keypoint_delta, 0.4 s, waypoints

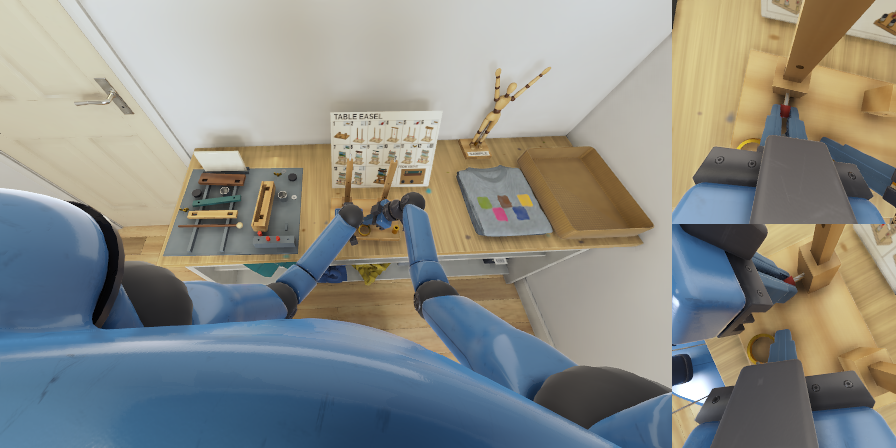R 114 814 467, -56 81 19, 28 -2 96, 0. L 43 814 496, -1 84 54, 100 1 1, 12. Base. Camera 1593, 0 87 49, 100 0 0

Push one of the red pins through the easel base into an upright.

R497515497501502490503503499 L499502515488498502512499502 B500500500
